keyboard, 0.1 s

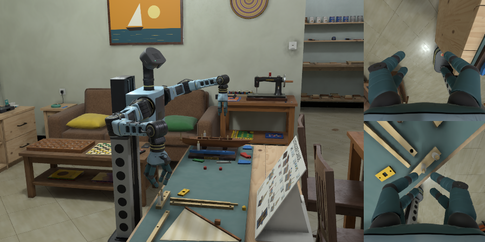R -106 590 1442, 0 100 0, -84 0 -54, 22, tips 19 -19 131, 19 19 131, -19 19 131, -19 -19 131. L 265 526 2473, 0 100 0, -20 0 -98, 74, tips 19 45 131, 19 -45 131, -19 -45 131, -19 45 131. Base. Camera 687, 0 23 97, 100 2 0

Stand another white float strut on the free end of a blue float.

R> f13
